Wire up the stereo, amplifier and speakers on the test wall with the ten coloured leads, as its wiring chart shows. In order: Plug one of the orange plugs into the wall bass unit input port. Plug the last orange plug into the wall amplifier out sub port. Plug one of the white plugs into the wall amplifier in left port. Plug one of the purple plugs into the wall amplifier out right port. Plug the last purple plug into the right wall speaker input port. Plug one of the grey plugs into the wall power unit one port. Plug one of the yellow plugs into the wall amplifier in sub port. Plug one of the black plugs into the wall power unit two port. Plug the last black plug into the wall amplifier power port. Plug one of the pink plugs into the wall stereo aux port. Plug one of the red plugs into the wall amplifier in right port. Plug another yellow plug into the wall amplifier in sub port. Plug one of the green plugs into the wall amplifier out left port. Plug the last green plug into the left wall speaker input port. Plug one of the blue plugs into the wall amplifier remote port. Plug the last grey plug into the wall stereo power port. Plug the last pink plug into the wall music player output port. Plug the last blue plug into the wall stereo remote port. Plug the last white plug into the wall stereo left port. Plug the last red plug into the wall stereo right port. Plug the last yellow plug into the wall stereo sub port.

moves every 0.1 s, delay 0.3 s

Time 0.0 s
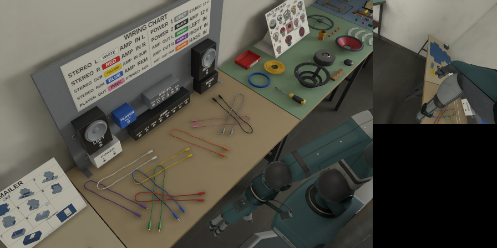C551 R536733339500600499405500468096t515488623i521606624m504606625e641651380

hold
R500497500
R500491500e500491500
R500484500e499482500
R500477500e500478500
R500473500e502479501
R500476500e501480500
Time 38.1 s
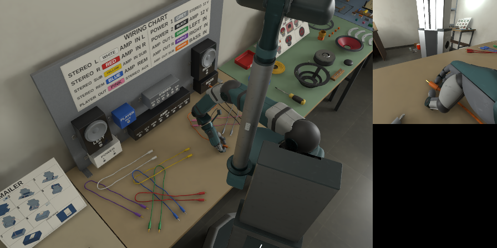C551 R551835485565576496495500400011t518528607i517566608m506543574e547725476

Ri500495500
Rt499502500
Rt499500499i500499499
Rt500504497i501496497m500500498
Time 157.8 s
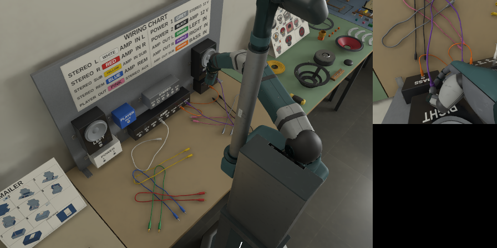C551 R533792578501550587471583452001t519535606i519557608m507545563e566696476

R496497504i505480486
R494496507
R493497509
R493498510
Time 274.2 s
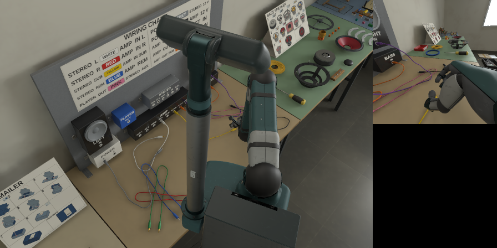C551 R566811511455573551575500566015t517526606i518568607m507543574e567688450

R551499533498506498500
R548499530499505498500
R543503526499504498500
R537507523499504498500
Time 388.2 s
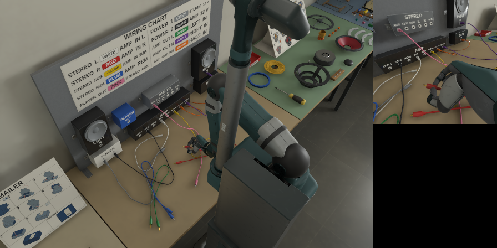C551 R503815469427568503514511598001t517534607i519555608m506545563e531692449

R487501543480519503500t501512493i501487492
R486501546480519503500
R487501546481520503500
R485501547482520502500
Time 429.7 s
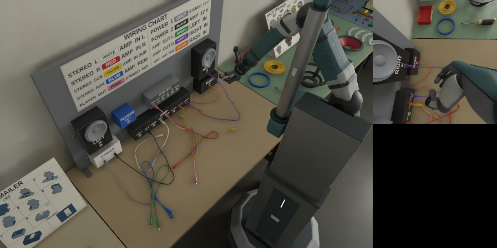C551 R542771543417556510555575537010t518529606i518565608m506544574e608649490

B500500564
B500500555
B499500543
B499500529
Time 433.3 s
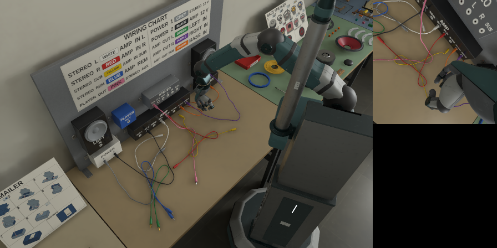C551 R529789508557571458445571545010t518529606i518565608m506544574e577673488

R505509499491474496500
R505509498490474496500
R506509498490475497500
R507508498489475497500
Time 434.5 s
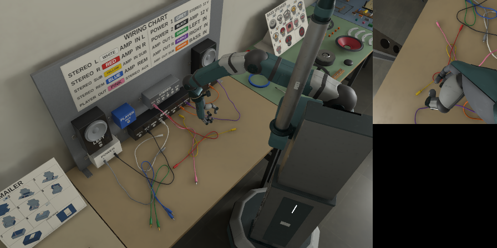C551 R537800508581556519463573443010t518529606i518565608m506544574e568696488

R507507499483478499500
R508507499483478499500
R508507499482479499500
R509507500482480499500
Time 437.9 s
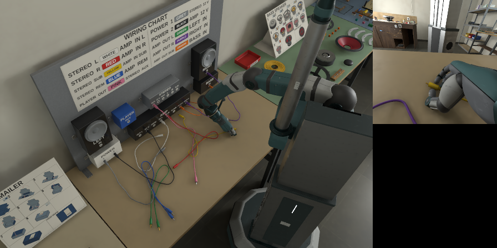C551 R564835513553582521536500407010t518529606i518565608m506544574e573726497

hold
Ri500495500
Ri501495500
Ri501495500
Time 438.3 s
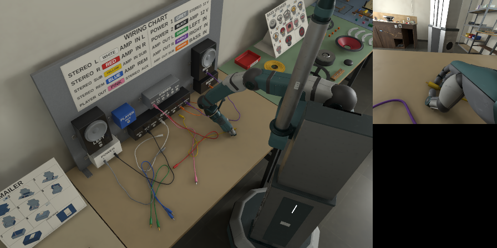C551 R564835513553582521536500407007t518531606i518563608m506544574e573727497

Rt500501500i501495500
Rt500500499i500499499
Rt500504497i500496497m500500498
Rt501509495i502492495m500500497
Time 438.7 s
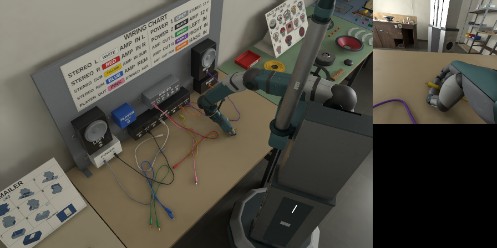C551 R564835513553582521536500407002t518534606i519558608m506544574e573727497

Rt500506497i501494497m500500497
Rt500504499i500496499m500500497
R500498500m500500497
R500495500m500500497
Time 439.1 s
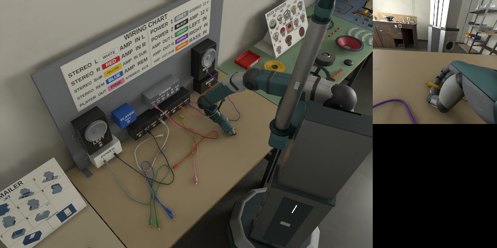C551 R564835513553582521536500407000t518535605i520557607m506544572e573727497

R500492499m500500497
R501490499t501505498i501494497m500500497
R500487500
R500484500m500500497
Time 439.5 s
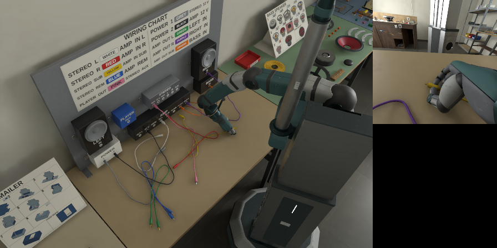C551 R564833513553582521536500407001t518535606i518557608m506544568e573726497

R500483500
R501484500
R501487500m500501499
R500491501
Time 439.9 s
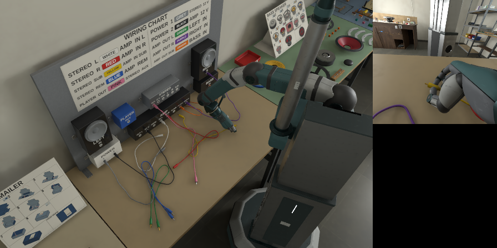C551 R564827513553582521536500407000t518535606i519556608m506544564e572719497

R500496500
hold
hold
hold
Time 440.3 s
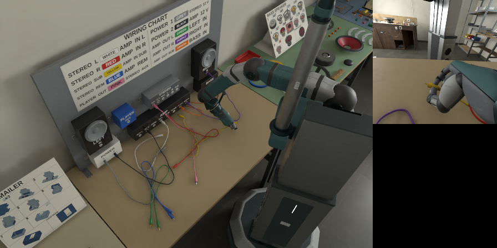C551 R564822513553582521536500407001t518535606i519556608m506545563e572714498

R497494497502498504500
R492489494504496509500
R489485492505495513500
R488482491506494516500
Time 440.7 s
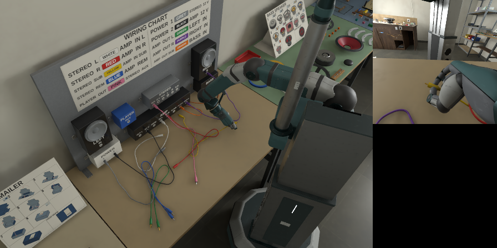C551 R564822513553582521536501407001t518535606i519556608m506545563e572714498

R486478490507492519500t500506498i501494497
R483476489508491521500t501507497i502493496
R482475488509491523500t501508496i502492495
R482475488509490524500t502509496i502490495
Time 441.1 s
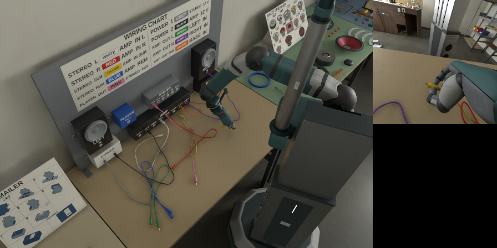C551 R557816509532589533542517411001t518535606i519556608m506545563e571696493

R482475488509490524500t501511495i501489494
R481475488509490524500t501509496i501491495
R481476488509490525500t501508496i501492495
R481476489509490525500t501507497i502493496
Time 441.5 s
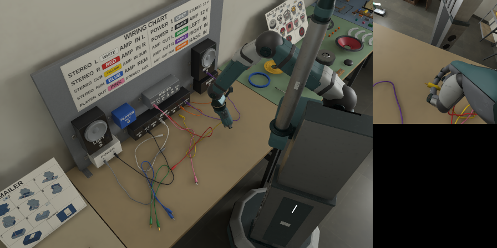C551 R548805504494588547544545422000t518535606i520556608m506545563e575673484

R480475488509491524500t501508496i501492495
R480474488509491524500t501509496i501491494
R481472489510491525500t501511495i501490493
R482471491510492526500i501489493
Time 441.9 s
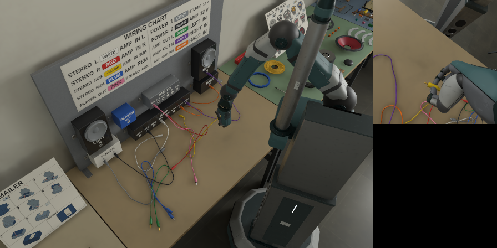C551 R538794499457572555533569436000t518535606i520556608m506545563e583658475

R483469493510493526500
R483467494510494525500
R482466494511494526500
R482466494511494526500t505512494
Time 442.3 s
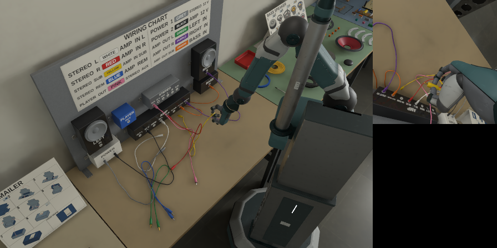C551 R528780495428541556510586450000t518535607i524555608m506545563e589650470

R482466495511495526500
R482467496511496526500
R481467496511496526500
R480466495512496526500t506512493i495490493
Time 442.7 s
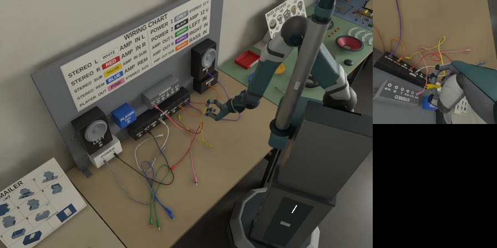C551 R520763493415502553480591464000t516535607i526553607m506545563e590648467

R479465496512497526500
R480464497511498526500
R482458500510499525500t505512493i500490494
R486451505510501522500
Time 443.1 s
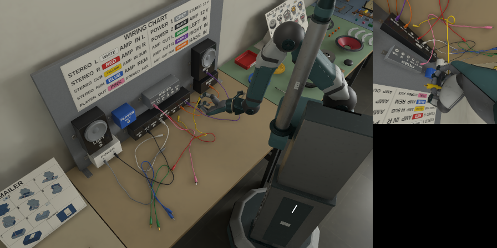C551 R512746491419461545448582477000t517535607i523555608m506545563e585653467

R494445510507502516500
R500442515505503511500
R504441517503504508500
R505443517503504506500t500508496i500493495
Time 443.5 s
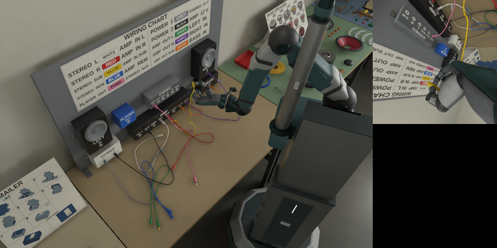C551 R506725492438431537423563488000t521535606i520555608m506545563e581657467

R504443515503504507500t499505498i499495497m500500499
R503444512503503508500
R502447508503502509500i500495497
R501452504502501509500
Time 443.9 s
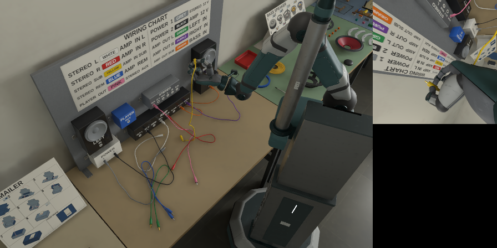C551 R508699499448422536416554496000t521535606i520556608m506545563e595645467

R500458502502500509500
R499462501502500508500
R499467500502500507500
R500472500502500506500
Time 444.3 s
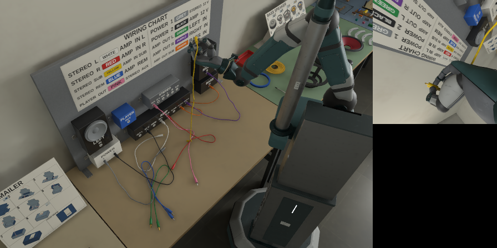C551 R509677501460415534410543500000t520535606i518556608m506545562e606637465

R500478500502500505500
R501484500501500504500
R504491500
R507497500
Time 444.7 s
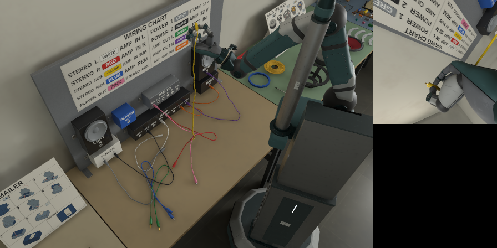C551 R509663501469410531406533501000t520535606i518556608m506545562e611635463

R511500501500501500500
R514500502
R516500502500502500500
R517500502t499504498
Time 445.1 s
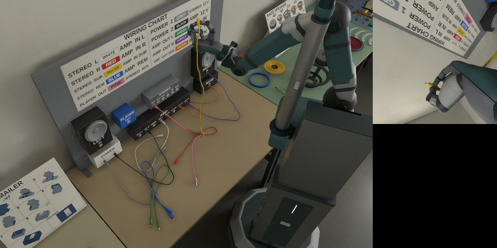C551 R511660501471409531405531501000t520535606i518556608m506545562e613634463

R516499502500502501500
R516500502
R516500502500502500500
R516499502
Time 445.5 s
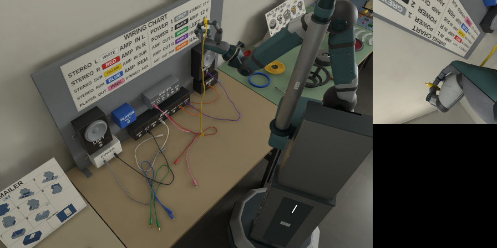C551 R518660502471409531405531503000t519535606i518556608m506545562e617632462

R516499502500502501500
R516500502
R516500502500502500500
R516500502
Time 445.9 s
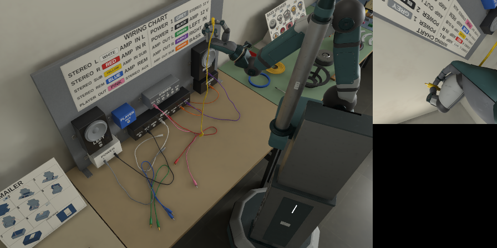C551 R525659503472409531405531506001t519535606i519556608m506545562e622631461

R513500502500501500500
R509499502500501500500
hold
hold
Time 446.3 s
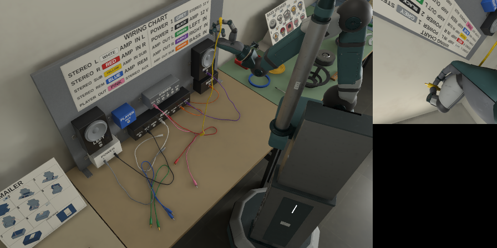C551 R532660503473409532405531508001t519535606i519556608m506545562e626630460

hold
R501508500
R501516500
R500518501
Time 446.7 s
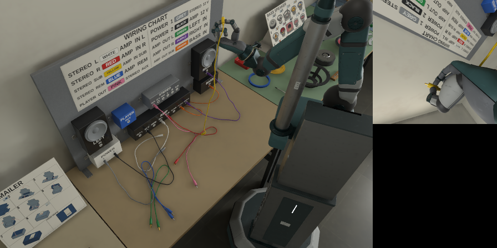C551 R533659504473409532405531509001t519535606i519556608m506545562e628629459

R499515501
R500512500
R501510500
R501510500
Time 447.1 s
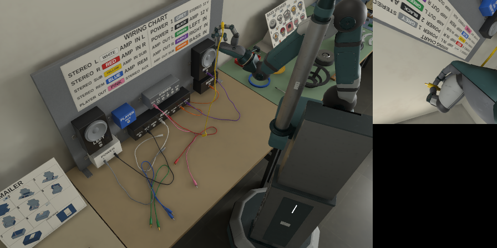C551 R533666504473409532405531509001t519535606i519556608m506545562e623630461

R500511500
R500513500
R500515500
R498518502498499501500
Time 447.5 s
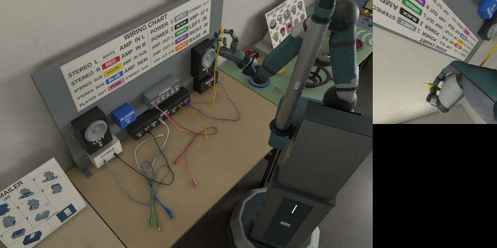C551 R533670504473409532405531509001t519535606i519556608m506545562e618632463

R495522505496498501500
R493528507494497500500
R492533509492497500500
R492537513488495498500
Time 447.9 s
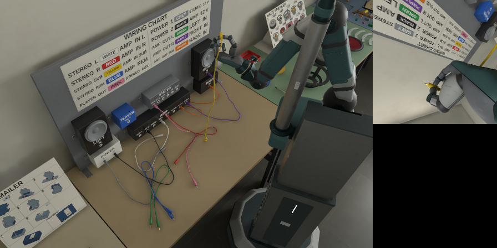C551 R533678504474410534405530507001t519535606i519556608m506545562e612635466

R493537517482494496500i501494496m500500501
R496530520477495494500t500506498i502493495
R499524521474496492500t500507497i502492495
R502519521473497491500t500509496i502491494
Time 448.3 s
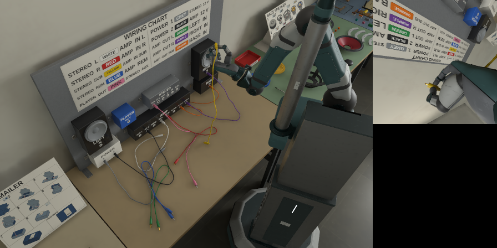C551 R529693510469416546405532496001t519535606i519556608m506545562e601641471

R502518521472499491500t501510496i502490494
R504518521472500492500t501511495i502489493
R507517519472502493500
R510516517472504493500t502512494
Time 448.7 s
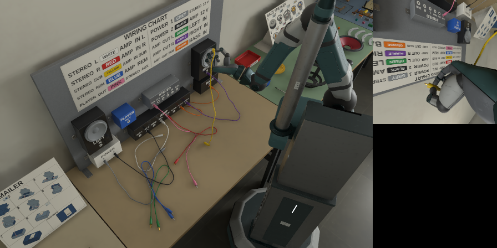C551 R528705520458444571410537477001t518535606i520556608m506545563e605639472

R513516515472505494500
R515517514472507495500
R516517512473508495500
R518516511473509495500
